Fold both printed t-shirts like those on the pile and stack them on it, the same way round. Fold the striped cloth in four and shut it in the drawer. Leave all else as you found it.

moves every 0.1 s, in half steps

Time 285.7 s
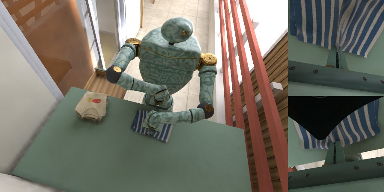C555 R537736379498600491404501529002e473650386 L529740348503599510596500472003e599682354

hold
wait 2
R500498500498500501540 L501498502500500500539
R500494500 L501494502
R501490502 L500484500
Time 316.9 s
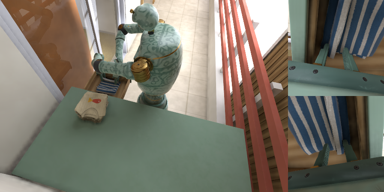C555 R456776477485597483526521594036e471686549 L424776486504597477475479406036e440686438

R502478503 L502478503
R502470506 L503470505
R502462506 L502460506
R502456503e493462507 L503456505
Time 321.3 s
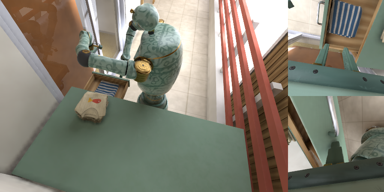C555 R463775483480561424516579559000e492692576 L417717477508599491474493404036e431649413

R486498442e420468430
R486498442e440482434
R487498441500500500500e454490437
R486498439e460496440
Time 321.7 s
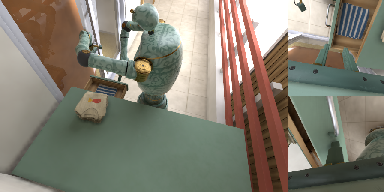C555 R460775471479562424516579560000e477687562 L417717477508599491474493404036e431649413

R486498439e466498441
R486498439e471500442
R486498439e477500443
R486498439e480502444
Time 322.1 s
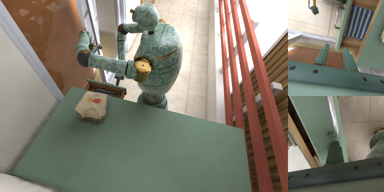C555 R456775459479562424516579560000e471686549 L417717477508599491474493404036e431649413

R486498439e482502444
R486498439e486504447
R487498441e489504447
R488498446e491504451
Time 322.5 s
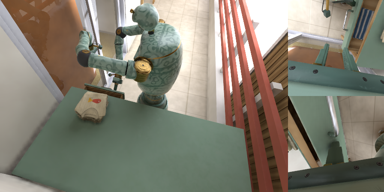C555 R453775447479562424516579560000e467686537 L417717477508599491474493404036e431649413

R489498447e495506456
R490498452e497506459
R490498456e498506465
R492498462e500506471
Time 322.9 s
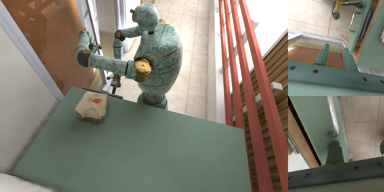C555 R451775437479562424516579560000e466687528 L417717477508599491474493404036e431649413

R493498468e501506476
R496498476e501504483
R498498482e499504488
Re501504494
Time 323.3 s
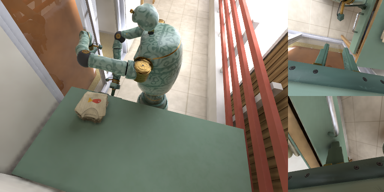C555 R449775433479562424516579560000e466687523 L417717477508599491474493404036e431649413

R501498494
hold
hold
R499498488
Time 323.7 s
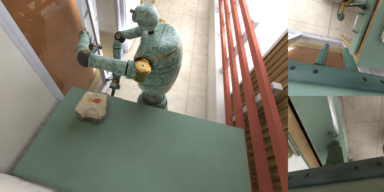C555 R449775433479562424516579560000e466687523 L417717477508599491474493404036e431649413

R497498481
R497498478
R498498482
R499498484
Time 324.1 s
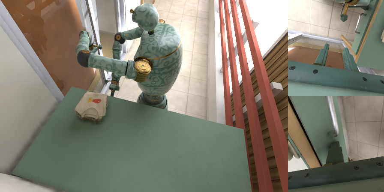C555 R448775429479562424516579560000e466688520 L417717477508599491474493404036e431649413

R498498487
R501498490
hold
hold
hold
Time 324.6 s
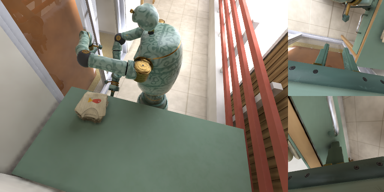C555 R448775428479561424516579559000e467688518 L417717477508599491474493404036e431649413

R499500496
R496500491
R497498488
R497498488
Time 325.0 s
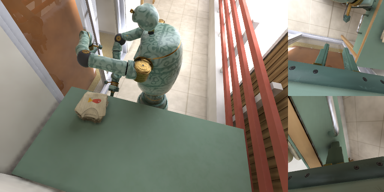C555 R448775426480562424516579559000e467689517 L417717477508599491474493404036e431649413

R497498485
R496498483
hold
R496498483
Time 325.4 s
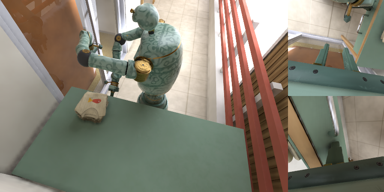C555 R448775426480562424516578560000e467688517 L417717478508599491474493404036e431649413

hold
hold
R501498497
R504498514
R510494537
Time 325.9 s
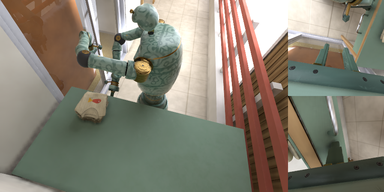C555 R448775427480562424516579560000e466688518 L417717477508599491474493404036e431649413

R515490555
R519484564
R518480563
R512484540
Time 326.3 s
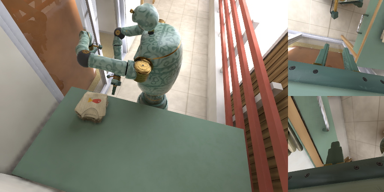C555 R452772441479561424516579559000e465683529 L417717477508599491474493404036e431649413

hold
hold
hold
R507490517502500499540 L503494505500500500540
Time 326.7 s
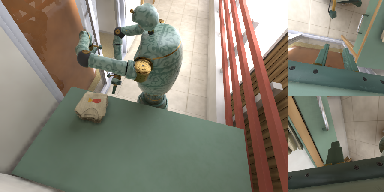C555 R452771442479561424516579559000e465682531 L417717477508599491474493404036e431649413

R513478534504500499540 L504490509500500500540
R519468550506500498540 L505488516500500500540
R521460558508500497540 L507486517500500500534
R524456561508500497540 L505484518
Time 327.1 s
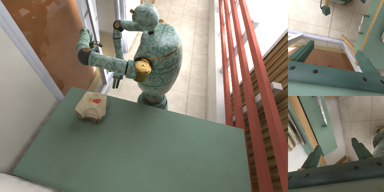C555 R456764454480565427517576563089e464671536 L418714480509599491474493404110e432648416

R524454561509500499532 L507486517
R525452560511498498500e507426532 L507486517
R525450556512498497500e512430533 L505486516
R524448554514500496500e518430538 L505486516
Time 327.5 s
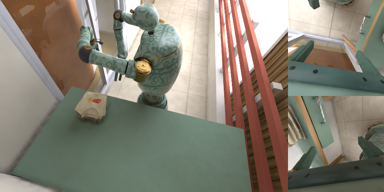C555 R460755465481571432518571568110e465656543 L419712484509599491474493404110e433647419

R524448551514500496500e523434538 L507486517
R520456542509500496500e522446533 L504488514
R514468529508498497500e517458522 L503492508
R507484514 L502496503
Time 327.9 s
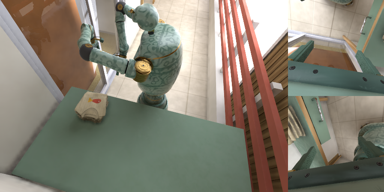C555 R465745475483577438520564574110e470644550 L420710487508599491474493404110e433645422

hold
hold
hold
hold
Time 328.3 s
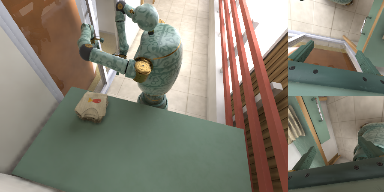C555 R465745475484577438520564574110e470643550 L420710487508599491474493404110e433646422

hold
hold
hold
hold
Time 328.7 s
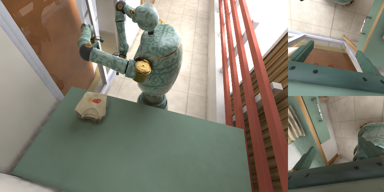C555 R465745475484577438520564574110e470643550 L420710487508599491474493404110e433646422

done
